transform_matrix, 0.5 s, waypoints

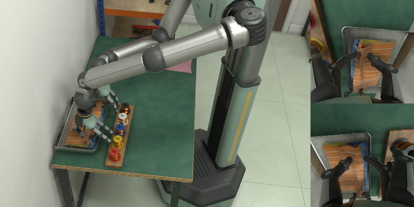R 573 -47 55, 0 0 -100, -91 41 0, 27, tips 0 -34 145, 23 74 146, 0 10 147, -23 74 147. L 672 111 52, 2 -5 -100, 91 -41 4, 24, tips 0 21 145, 23 -103 129, 0 -20 146, -23 -102 129. Base. Camera 769 1154 1294, -25 -66 -71, -95 32 4
right matrix: -0.411 -0.912 0.001 0.573 -0.912 0.411 -0.001 -0.047 0.000 -0.001 -1.000 0.055; gripper: 0.027; thumb: 0.000 -0.034 0.145; index: 0.023 0.074 0.146; middle: 0.000 0.010 0.147; ring: -0.023 0.074 0.147
left matrix: 0.414 0.910 0.022 0.672 0.910 -0.412 -0.050 0.111 -0.037 0.041 -0.998 0.052; gripper: 0.024; thumb: 0.000 0.021 0.145; index: 0.023 -0.103 0.129; middle: 0.000 -0.020 0.146; ring: -0.023 -0.102 0.129
base: 0.000 0.000 0.000

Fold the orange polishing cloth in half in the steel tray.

right matrix: -0.411 -0.912 0.000 0.573 -0.912 0.411 -0.001 -0.049 0.001 -0.001 -1.000 0.042; middle: 0.000 0.010 0.146; ring: -0.023 0.075 0.147
left matrix: 0.414 0.910 0.022 0.671 0.910 -0.412 -0.050 0.112 -0.037 0.041 -0.999 0.042; gripper: 0.008; thumb: 0.000 0.012 0.145; index: 0.023 -0.102 0.130; middle: 0.000 -0.013 0.146
